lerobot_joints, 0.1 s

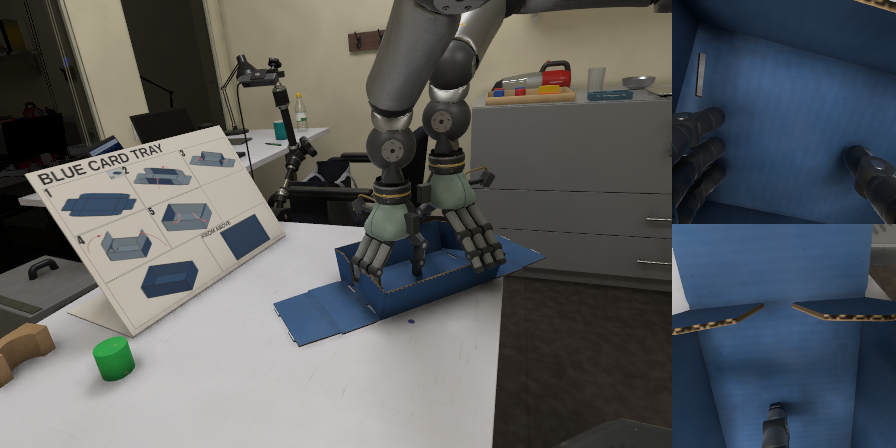R joints 96 3 -116 92 -64 6 40, 468 30 786, -2 1 -100, -76 65 2, 126, tips 0 -102 125, 23 103 128, 0 104 128, -23 103 128. L joints 94 20 -120 88 -62 3 -143, 543 115 759, 1 1 -100, -52 -85 -1, 86, tips 0 54 145, 23 -50 147, 0 -50 146, -23 -50 146. Torso joints 680. Base. Camera 344 723 1127, 41 -83 -37, -91 -41 -9
{"right_j1.pos": 95.6, "right_j2.pos": 2.9, "right_j3.pos": -115.8, "right_j4.pos": 91.9, "right_j5.pos": -63.7, "right_j6.pos": 5.8, "right_j7.pos": 39.6, "right_grip.pos": 100, "right_thumb_x.pos": 0.0, "right_thumb_y.pos": -102.5, "right_thumb_z.pos": 124.6, "right_index_x.pos": 23.0, "right_index_y.pos": 103.4, "right_index_z.pos": 127.8, "right_middle_x.pos": 0.0, "right_middle_y.pos": 103.9, "right_middle_z.pos": 127.6, "right_ring_x.pos": -23.0, "right_ring_y.pos": 103.0, "right_ring_z.pos": 128.0, "left_j1.pos": 93.7, "left_j2.pos": 19.6, "left_j3.pos": -119.7, "left_j4.pos": 88.4, "left_j5.pos": -61.7, "left_j6.pos": 3.4, "left_j7.pos": -142.5, "left_grip.pos": 68, "left_thumb_x.pos": 0.0, "left_thumb_y.pos": 53.5, "left_thumb_z.pos": 144.6, "left_index_x.pos": 23.0, "left_index_y.pos": -49.6, "left_index_z.pos": 146.5, "left_middle_x.pos": 0.0, "left_middle_y.pos": -50.1, "left_middle_z.pos": 146.4, "left_ring_x.pos": -23.0, "left_ring_y.pos": -50.5, "left_ring_z.pos": 146.1, "t1.pos": 679.9, "forward.pos": 0.0, "left.pos": 0.0, "turn_left.pos": 0.0}

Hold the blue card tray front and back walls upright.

{"right_j1.pos": 95.6, "right_j2.pos": 3.0, "right_j3.pos": -116.0, "right_j4.pos": 91.5, "right_j5.pos": -63.7, "right_j6.pos": 5.9, "right_j7.pos": 39.2, "right_grip.pos": 100, "right_thumb_x.pos": 0.0, "right_thumb_y.pos": -102.4, "right_thumb_z.pos": 124.5, "right_index_x.pos": 23.0, "right_index_y.pos": 102.3, "right_index_z.pos": 128.1, "right_middle_x.pos": 0.0, "right_middle_y.pos": 101.9, "right_middle_z.pos": 128.6, "right_ring_x.pos": -23.0, "right_ring_y.pos": 102.4, "right_ring_z.pos": 127.9, "left_j1.pos": 92.6, "left_j2.pos": 19.2, "left_j3.pos": -120.2, "left_j4.pos": 87.2, "left_j5.pos": -60.9, "left_j6.pos": 3.4, "left_j7.pos": -143.1, "left_grip.pos": 67, "left_thumb_x.pos": 0.0, "left_thumb_y.pos": 52.3, "left_thumb_z.pos": 145.2, "left_index_x.pos": 23.0, "left_index_y.pos": -49.6, "left_index_z.pos": 147.3, "left_middle_x.pos": 0.0, "left_middle_y.pos": -49.6, "left_middle_z.pos": 146.7, "left_ring_x.pos": -23.0, "left_ring_y.pos": -49.6, "left_ring_z.pos": 146.3, "t1.pos": 679.0, "forward.pos": 0.2, "left.pos": 0.1, "turn_left.pos": 0.0}
